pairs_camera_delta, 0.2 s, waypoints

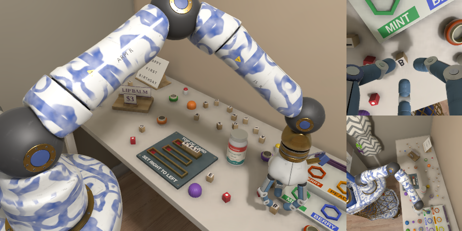R 262 209 719, -1 83 55, -27 53 -80, 30, tips 0 -23 146, 20 12 146, -20 12 146. Base. Camera 1361, 0 -83 -56

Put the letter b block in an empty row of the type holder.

position x=+2 y=+9 z=+8 rotation rx=+0.0 ry=+0.3 rz=+0.1 grip=+1 thumb thumb_x=+0 thumb_y=+0 thumb_z=+0 index index_x=+1 index_y=+1 index_z=+0 middle middle_x=-1 middle_y=+1 middle_z=+0
